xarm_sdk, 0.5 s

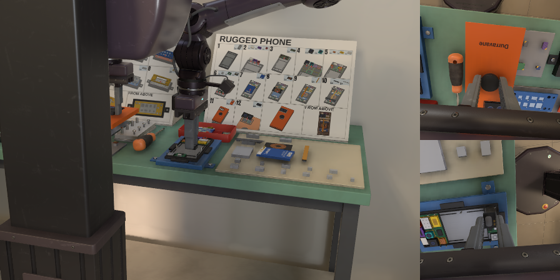R 354 -73 907, 0 0 -100, -100 4 0, 19. L 412 159 953, 0 0 -100, 0 100 0, 28. Base. Camera -723 -377 1283, 92 22 -31, 24 -97 2
right.set_servo_cartesian([353.7, -72.7, 906.6, 179.9, 0.1, -92.2])
right.set_gripper_position(145)
left.set_servo_cartesian([411.6, 159.0, 952.5, -180.0, 0.2, -180.0])
left.set_gripper_position(217)
base.move(0.0, 0.0, 0.0)

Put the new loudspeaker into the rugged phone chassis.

right.set_servo_cartesian([351.5, -71.7, 895.8, 179.8, 0.1, -90.5])
right.set_gripper_position(0)
left.set_servo_cartesian([411.5, 158.2, 952.8, -180.0, 0.2, -180.0])
left.set_gripper_position(1)
base.move(-0.2, 0.0, 0.0)
